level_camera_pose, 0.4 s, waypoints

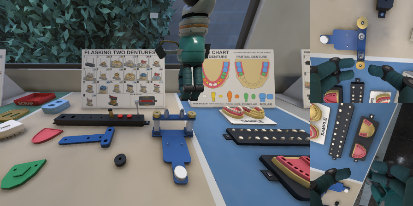R 360 28 134, 0 100 0, 36 0 -93, 34, tips 0 -27 130, 12 25 130, -12 25 131. L 84 123 270, 1 100 -1, 1 1 100, 22, tips 0 20 130, 12 -19 131, -12 -19 130. Base. Head 0 28. Camera 1070, 0 47 88, 100 0 0
R590507284500600500536500407034t500500500i500500500m500500500 L521531317501600499501501600022t500500500i500500500m500500500 B500500500 E500500

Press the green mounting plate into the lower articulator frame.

R590507284500600500536500407035 L521529317500600499501501600027t500504504i500497504m500497504
